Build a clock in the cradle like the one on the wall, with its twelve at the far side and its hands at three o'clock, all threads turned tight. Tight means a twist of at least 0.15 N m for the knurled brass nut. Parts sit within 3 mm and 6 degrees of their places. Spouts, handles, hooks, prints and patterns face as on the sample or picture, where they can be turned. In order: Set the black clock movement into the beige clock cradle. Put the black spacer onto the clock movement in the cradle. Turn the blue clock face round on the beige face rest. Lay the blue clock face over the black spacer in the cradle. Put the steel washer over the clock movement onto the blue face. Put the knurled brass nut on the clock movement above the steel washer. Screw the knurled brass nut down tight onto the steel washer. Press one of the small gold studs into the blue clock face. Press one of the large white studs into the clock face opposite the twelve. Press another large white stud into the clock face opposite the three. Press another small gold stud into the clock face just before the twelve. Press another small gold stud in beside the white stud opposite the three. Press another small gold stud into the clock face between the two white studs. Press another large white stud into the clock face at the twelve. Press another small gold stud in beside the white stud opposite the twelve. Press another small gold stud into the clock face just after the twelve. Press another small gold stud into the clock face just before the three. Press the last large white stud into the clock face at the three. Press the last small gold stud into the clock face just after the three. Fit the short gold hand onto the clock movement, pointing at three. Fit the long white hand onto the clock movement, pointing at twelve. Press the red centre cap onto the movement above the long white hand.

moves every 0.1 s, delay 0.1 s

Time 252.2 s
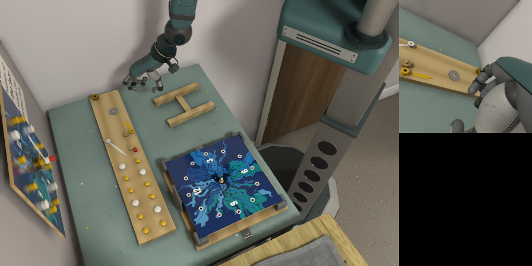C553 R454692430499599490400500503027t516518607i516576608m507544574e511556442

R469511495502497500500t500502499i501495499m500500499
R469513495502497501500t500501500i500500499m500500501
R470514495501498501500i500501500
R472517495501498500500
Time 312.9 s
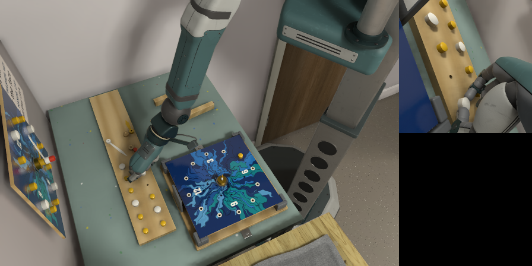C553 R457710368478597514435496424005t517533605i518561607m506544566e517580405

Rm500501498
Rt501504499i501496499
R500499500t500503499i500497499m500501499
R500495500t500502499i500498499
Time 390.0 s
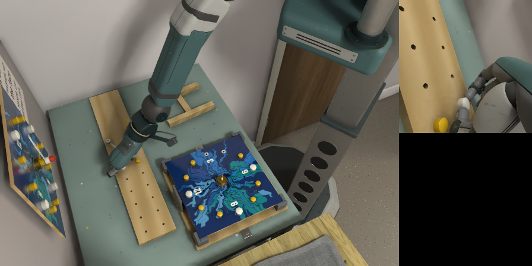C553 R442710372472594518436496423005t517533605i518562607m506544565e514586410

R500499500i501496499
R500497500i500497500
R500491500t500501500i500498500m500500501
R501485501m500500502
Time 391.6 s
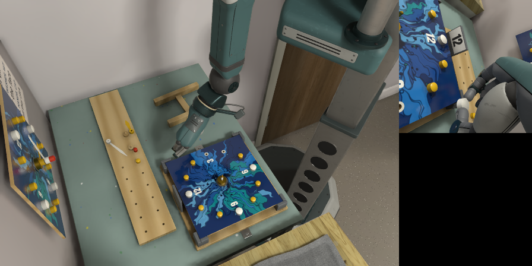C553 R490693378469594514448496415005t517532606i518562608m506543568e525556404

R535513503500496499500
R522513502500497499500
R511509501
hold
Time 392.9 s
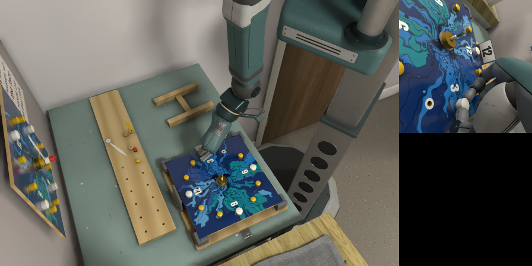C553 R503702380469594512453496412005t517532606i518562608m506543568e526564398

R500499500t500497500i500503500
R500497500t500497500
R500494500
R500492500499502498500t500505500i500495500m500500506
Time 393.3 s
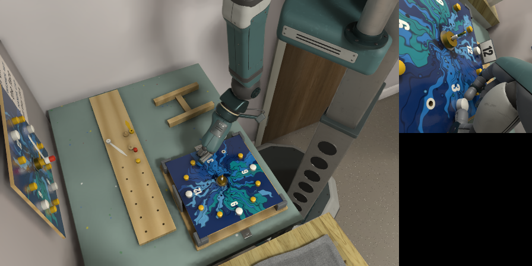C553 R503702380469594512453496412009t517530606i518564608m506543569e526564398

R499494501496511490500t500505500i500495500
R498497501492522482500i500495500
R498498501488527482500i500495500
R499500502487526485500t500501500i500495500
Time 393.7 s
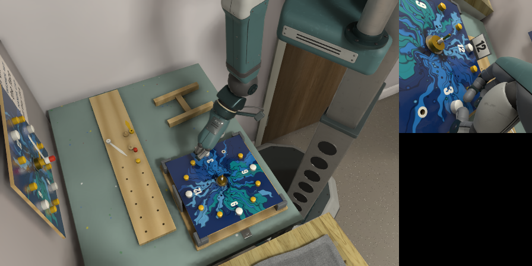C553 R503700380485598510438499421003t517534606i518560608m506543574e527560400

R500500501492517491500t500502500i500495500
R500500500497506497500t500503501i500495500
Rt500503500i500495499
Rt500503500
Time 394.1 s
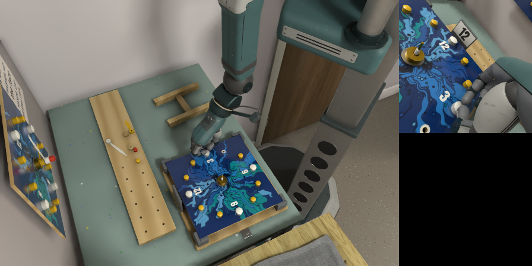C553 R504700380501600500420500440000t517536606i519555608m506543574e526559401

Rt500503500i500498500
R500504501t500504500i500499500
R500509501t500505500
R500511500t500501499i500498499
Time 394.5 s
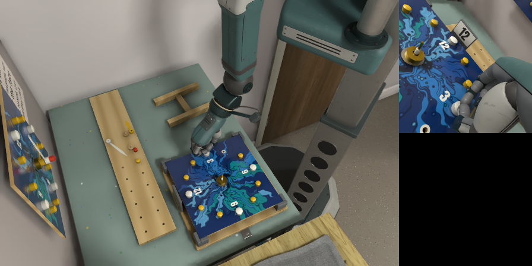C553 R504700380500600500420500439000t517539607i519552608m506543574e526560401

R500513500t501504498i501495498m500500498
Rt501507497i501493497m500500497
Rt502509497i502492497m500500497
R500511501m500500497
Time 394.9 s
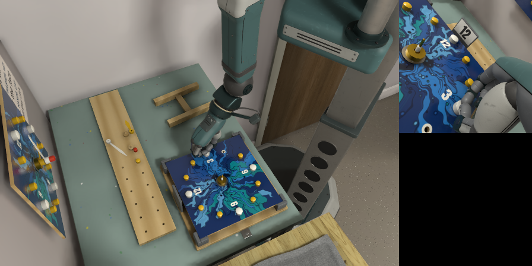C553 R503701380500600499420499440000t517539604i520550605m506543572e525561401

Rm500500497
R501510501t502508498i501493498
R501502501t501504499i500498499m500499500
R499494501t501498501i499505501m500500502
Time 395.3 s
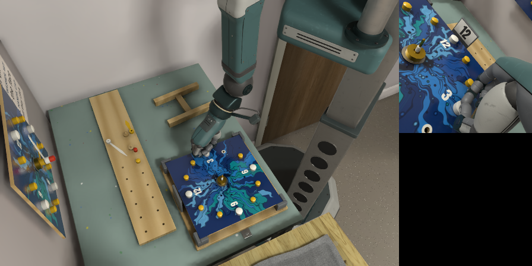C553 R504701379500600499420500440000t517540604i520550606m506543569e525561401

R490489501501500501500t500489503i498514502m500500505
R480486501501501502500t500488503i498514502m500500502
R466488500501501502500t500491502m500500502
R455492499502501503500t500497499i499504500m500501502
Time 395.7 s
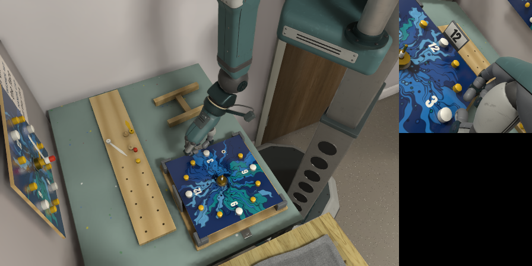C553 R498697379499600501420499440008t517530607i518563608m507543572e525557403

R450496498502501503500
R450500499502501503500
R450505500502501503500
R451509500502500504500
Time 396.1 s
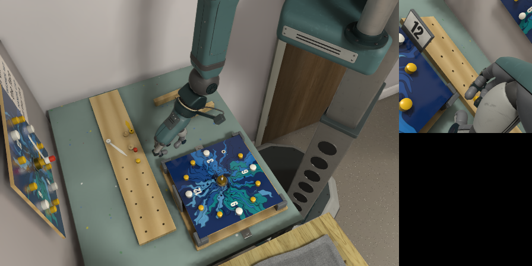C553 R476696378494600504419498441011t517529606i517566608m507544574e521558408

R453514499502500504500
R457519500502500503500
R469520500502499502500
R481517501501499502500
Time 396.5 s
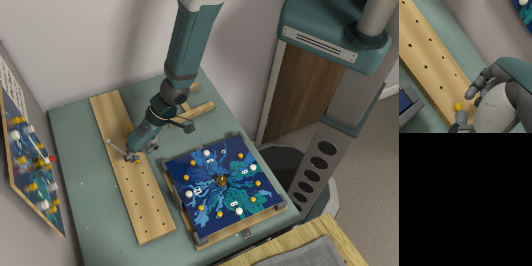C553 R457703377491599507419497441011t517529606i517566608m507544574e516570411

R492510501
R498503500
R500500500
hold
hold
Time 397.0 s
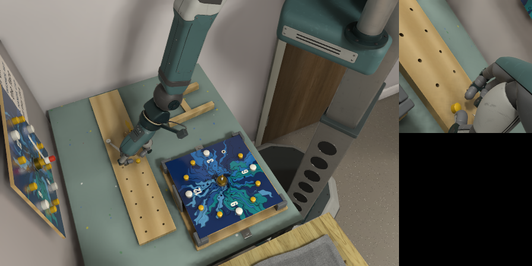C553 R453706377489599508420496441011t517529606i517566608m507544574e515576411

hold
R501504500
R501508500t500501500
R500509500t500502499i500498499m500500499
R499507500t500502500i500497500m500499500
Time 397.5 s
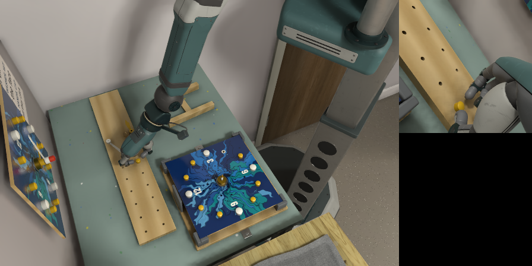C553 R454708377489599508420496441011t517529606i517566608m507544574e514578411

R500504500i500498499m500500499
Rt501503499i501497499m500500497
Rt501505498i501495498m500500497
R500501501m500500497
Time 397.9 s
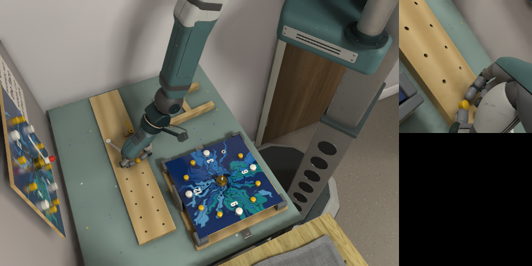C553 R453710377489599508420496441007t517531606i518563607m507544573e514579411

Rt500504499i500497499m500500497
R500500500t500502500i500498500m500500497
Rt500500501i500500501m500500497
Rm500500497
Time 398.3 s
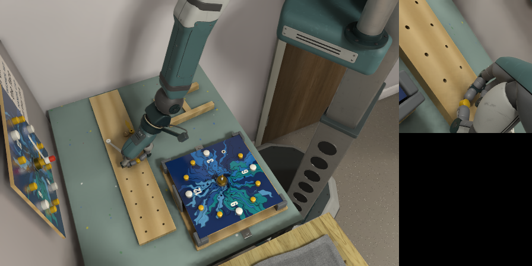C553 R453710377489599508420496441002t518535605i518560606m507544569e514580411

hold
Rt500501500i500499500
Rt500502499i500498499m500501499
Rm500501498
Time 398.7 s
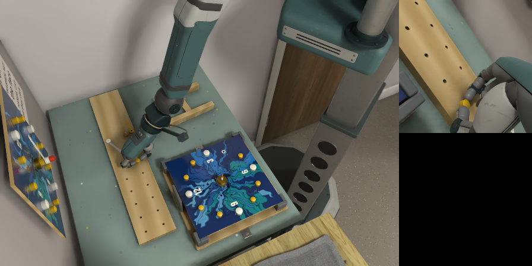C553 R453710377489599508420496441003t518534605i518560607m507544566e514579411

R500499501t500500501i500501500m500501498
R500496501t500499501m500500501
R500490500t500501500i500499500m500499503
R501485500t500501500
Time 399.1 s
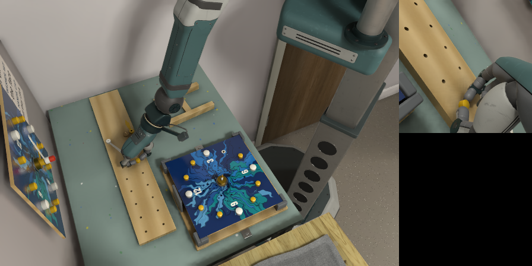C553 R453709378489599508420496441004t518534606i518561607m507545565e514579411

R510483501i500499500m500499502
R521484501500498500500m500500502
R534483501500497500500
R544483502500496500500
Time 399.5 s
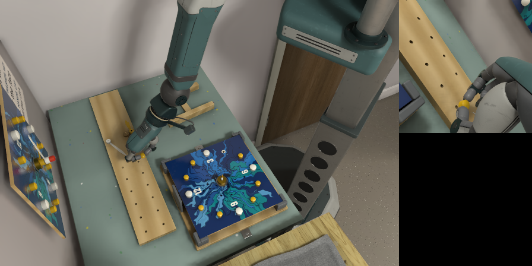C553 R460702378488599507421495439003t518534606i518560607m507544568e516571411

R549484503500496500500
R550487503500496499500
R551490503500495499500
R552492502500494499500
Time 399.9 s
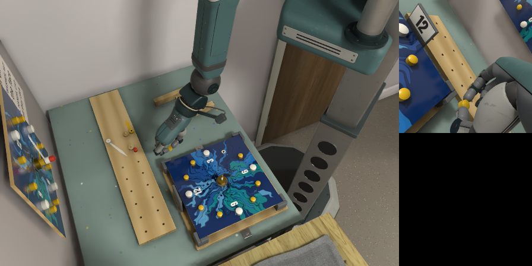C553 R481696380488599507425495434003t518534606i518560607m507544569e521559408

R552495502500494500500
R551498502500493500500
R550503502500493499500
R546508501500493499500
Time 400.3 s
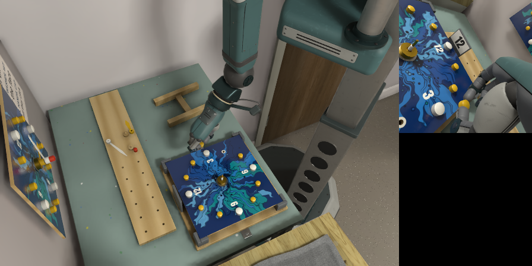C553 R503694381487599505431495427003t518534606i518560607m507544569e526554403

R535513501500494499500
R523514500500496500500
R511509500
R504503500
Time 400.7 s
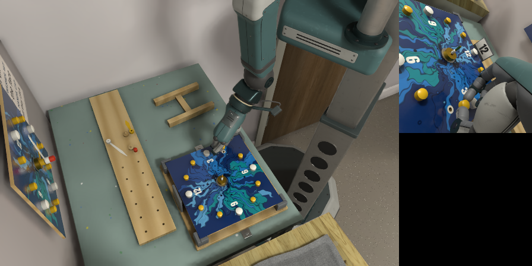C553 R516699382487599505437495423003t518534606i518560607m507544569e529559397

hold
hold
R500505500
R500509500
R500509500
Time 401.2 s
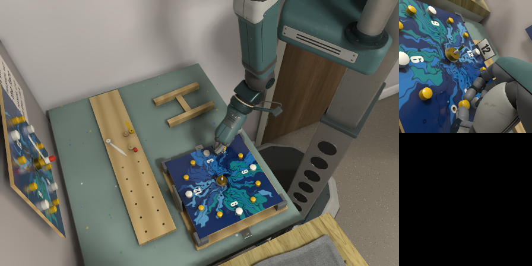C553 R516700382487599505437495423003t518534606i518560607m507544569e529561396

R500506500
R501504500
Rt500499500i500501500
R500499500t500498500i500502500
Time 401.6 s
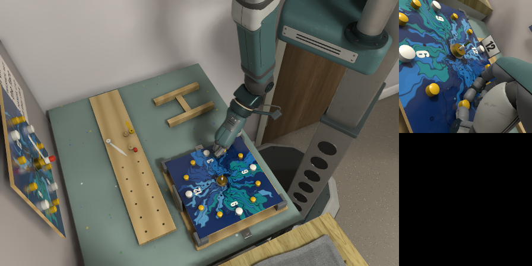C553 R516703382487599505437495423003t518534606i518560607m507544569e528564395

R500497500
R500494500
R500492500500502499500t500504501i500496501m500500506
R499494501497510493500
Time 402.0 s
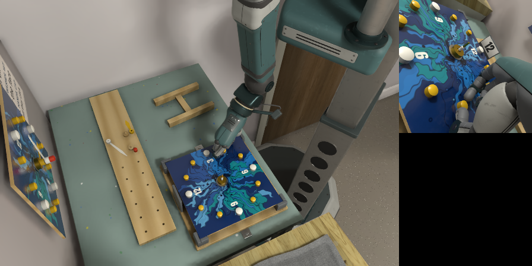C553 R516702382487599504437495423006t518532606i518562607m507544569e529563396

R498496501494517488500t500504500i500496500
R498498500496513491500i501495500
Ri501495500
Rt500501500i501495500
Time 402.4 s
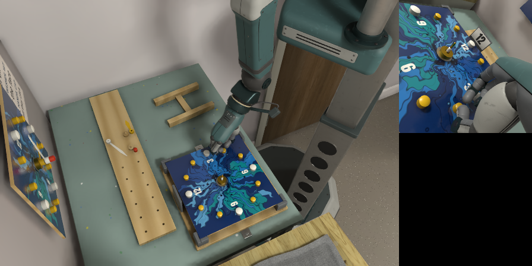C553 R516700382500600500425500434000t518537606i518557608m507544574e529559397

Rt500498500i500499500
Rt500501499i500498499m500500499
R500504500t500504500i500498500m499500500
R500509500
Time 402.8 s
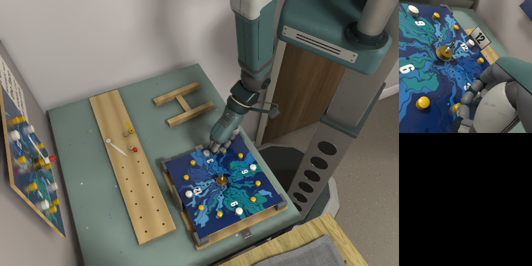C553 R516700382500600500424500435000t518537606i519553608m507544574e529559397

R501511500t500504500
R501512501t500503501
R501512501
R500511501
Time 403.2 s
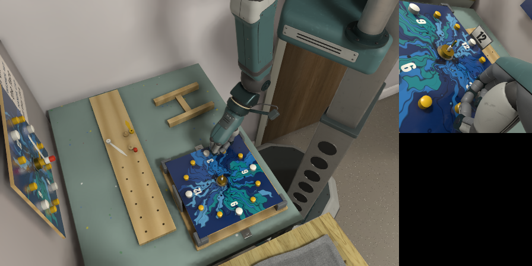C553 R516701382500600500424499435000t517540605i520552606m506544574e528561397

hold
hold
R500502501t501490503i498511502
R499495502500501499500t501489502i498513502
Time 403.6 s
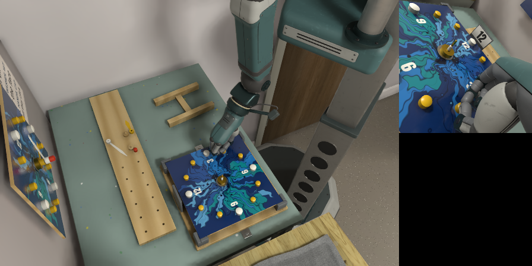C553 R516701382500600500424500435000t517541605i519552606m506544574e528561397

R491490504498506500500t501483503i498516501
R482488508495511499500t500490500i499507500
R475490510493514499500t500497500i500501500
R470493510493516499500t499502499
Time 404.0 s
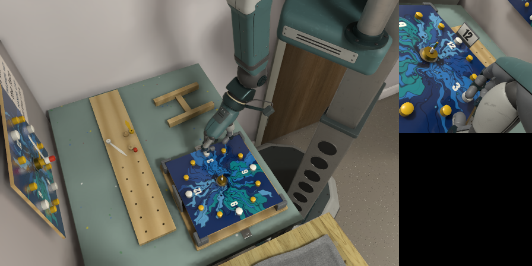C553 R511698383501600495417498444016t518525607i517567608m506544574e527558400

R468495511492516499500
R468496512492516499500
R467497513491517499500t500501500
R466499514491516500500
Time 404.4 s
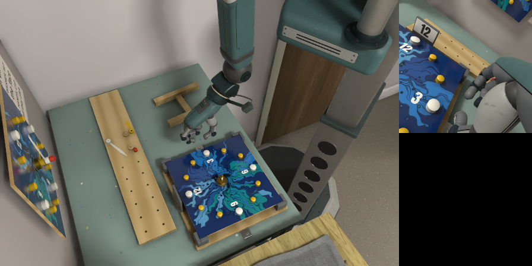C553 R497695387501599483406495466012t517527607i518566608m506544574e522557407

R465500514491516500500
R465501514491516500500
R464502514491516500500
R463503514490515500500
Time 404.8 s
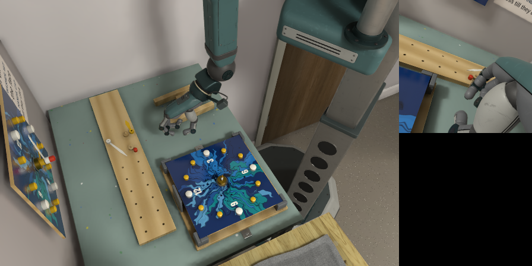C553 R482695391496595470401493491012t517528607i518566608m506544574e517560414

R463504515490515501500
R463505515490515501500
R462507515489515501500
R462509515489515501500
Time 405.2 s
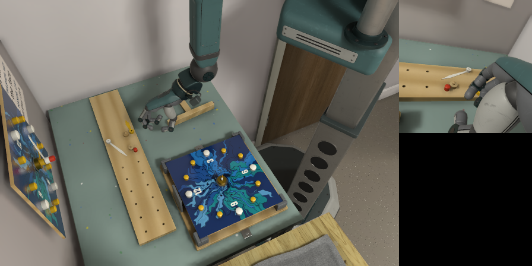C553 R466697396487590457401493514012t517528607i518566608m506544574e513565421

R462513515489514501500
R464516515489513502500
R471516513490511502500
R480515509493508501500
